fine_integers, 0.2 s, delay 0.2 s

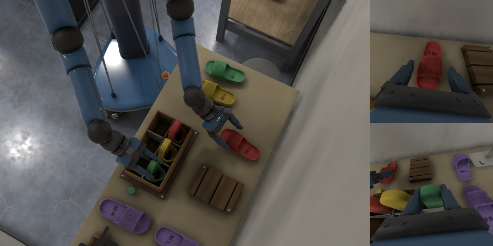R 743 8 149, 53 61 -59, 78 -62 6, 48. L 664 313 52, 58 54 -62, 68 -73 0, 84. Base. Camera 1005 59 1367, -31 7 -95, 21 98 0
74270,775,14903,-22682,-11276,-11825,4763,66369,31339,5226,-23876,-9421,-11663,8410,0,0,0

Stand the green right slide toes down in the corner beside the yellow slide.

74227,769,13945,-22666,-11320,-11923,6163,67532,32439,2964,-23929,-9350,-11692,7110,8,-9,0
